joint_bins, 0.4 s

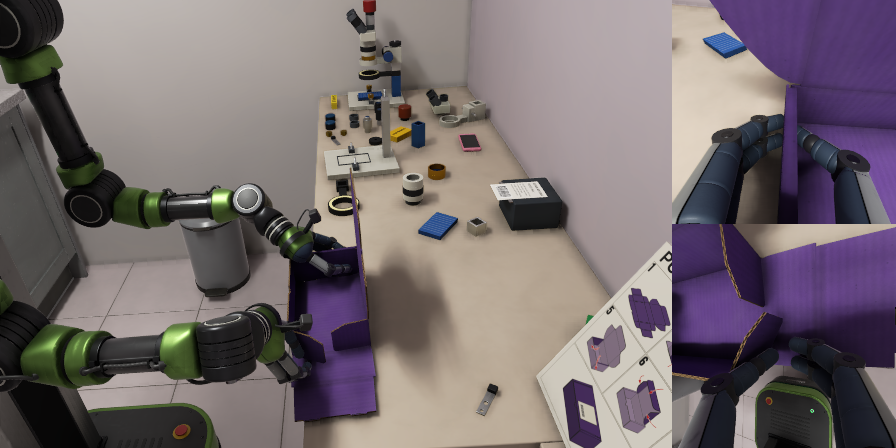R joints 9 2 97 61 -91 75, 543 -146 792, 36 32 -88, 11 -95 -30, 12, tips 0 -14 145, 12 14 146, -12 14 147. L joints -6 -2 94 49 -46 55, 634 121 794, 82 4 -57, 3 -100 -3, 4, tips 0 14 144, 12 -7 145, -12 -6 145. Torso joints 582. Base. Camera 647 -809 1482, -2 85 -53, 100 -2 -8

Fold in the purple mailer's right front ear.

102 152 107 114 131 173 28 128 127 128 128 128 128 128 128 128 128 128 128 128 128 128 0 128 128 128 128 128 128 128 128 128 128 128 128 128
